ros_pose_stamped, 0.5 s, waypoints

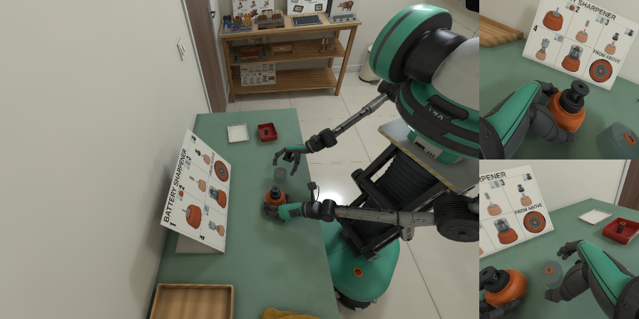R 330 -288 66, 64 31 -70, 42 -91 -2, 76, tips 15 1 125, 24 92 125, 6 92 126, -10 40 66, -22 39 59. L 427 -177 23, 7 -82 -57, -100 -8 0, 79, tips 15 2 124, 23 -91 126, 5 -93 126, -10 -43 56, -22 -41 51. Base. Camera 666 231 860, -17 -63 -76, -92 37 -10
right_pose: {position: {x: 0.3301, y: -0.2884, z: 0.0663}, orientation: {x: -0.902, y: -0.196, z: -0.375, w: 0.091}}
right_gripper: {position: 0.0761}
right_thumb: {thumb_x: 0.0147, thumb_y: 0.0011, thumb_z: 0.1246}
right_index: {index_x: 0.0235, index_y: 0.0923, index_z: 0.1253}
right_middle: {middle_x: 0.0058, middle_y: 0.0920, middle_z: 0.1255}
right_ring: {ring_x: -0.0099, ring_y: 0.0403, ring_z: 0.0661}
right_little: {little_x: -0.0216, little_y: 0.0394, little_z: 0.0591}
left_pose: {position: {x: 0.4272, y: -0.1770, z: 0.0233}, orientation: {x: 0.652, y: -0.600, z: 0.341, w: 0.315}}
left_gripper: {position: 0.0791}
left_thumb: {thumb_x: 0.0150, thumb_y: 0.0019, thumb_z: 0.1243}
left_index: {index_x: 0.0234, index_y: -0.0913, index_z: 0.1256}
left_middle: {middle_x: 0.0049, middle_y: -0.0932, middle_z: 0.1256}
left_ring: {ring_x: -0.0099, ring_y: -0.0428, ring_z: 0.0560}
left_little: {little_x: -0.0218, little_y: -0.0413, little_z: 0.0509}
base: {forward: 0.0000, left: 0.0000, turn_left: 0.000}

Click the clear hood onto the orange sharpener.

right_pose: {position: {x: 0.3501, y: -0.2787, z: 0.0436}, orientation: {x: -0.902, y: -0.195, z: -0.374, w: 0.091}}
right_gripper: {position: 0.0762}
right_thumb: {thumb_x: 0.0148, thumb_y: 0.0011, thumb_z: 0.1246}
right_index: {index_x: 0.0235, index_y: 0.0924, index_z: 0.1253}
right_middle: {middle_x: 0.0058, middle_y: 0.0922, middle_z: 0.1255}
right_ring: {ring_x: -0.0099, ring_y: 0.0403, ring_z: 0.0653}
right_little: {little_x: -0.0209, little_y: 0.0395, little_z: 0.0586}
left_pose: {position: {x: 0.4275, y: -0.1767, z: 0.0238}, orientation: {x: 0.652, y: -0.599, z: 0.341, w: 0.316}}
left_gripper: {position: 0.0646}
left_thumb: {thumb_x: 0.0196, thumb_y: -0.0433, thumb_z: 0.1192}
left_index: {index_x: 0.0223, index_y: -0.0676, index_z: 0.1243}
left_middle: {middle_x: 0.0058, middle_y: -0.0730, middle_z: 0.1225}
left_ring: {ring_x: -0.0100, ring_y: -0.0431, ring_z: 0.0559}
left_little: {little_x: -0.0211, little_y: -0.0405, little_z: 0.0516}
base: {forward: 0.0000, left: -0.0001, turn_left: 0.000}
